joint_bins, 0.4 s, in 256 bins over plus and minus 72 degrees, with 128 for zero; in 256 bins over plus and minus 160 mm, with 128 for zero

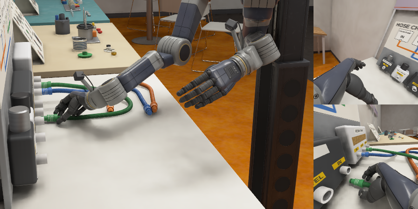R joints -36 41 0 32 -64 -79 157, 618 -67 19, 72 -12 -69, -2 -99 14, 34, tips 15 21 125, 24 69 126, 6 71 125, -10 40 66, -21 39 59. L joints 67 -43 7 139 66 -61 -7, 310 314 207, 77 -33 -55, -47 -87 -13, 96, tips 15 12 123, 21 -106 124, 4 -106 125, -13 -107 122, -28 -104 102. Torso joints 674. Base. Camera 675 1472 609, -23 -91 -34, -97 24 0

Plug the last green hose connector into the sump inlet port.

128 128 128 127 128 128 129 48 128 133 128 128 121 128 128 123 128 128 128 128 128 128 128 128 128 128 128 128 128 128 255 128 128 128 128 128 128 128 128 128 128 128 128 128 128 128 128 128 128 128
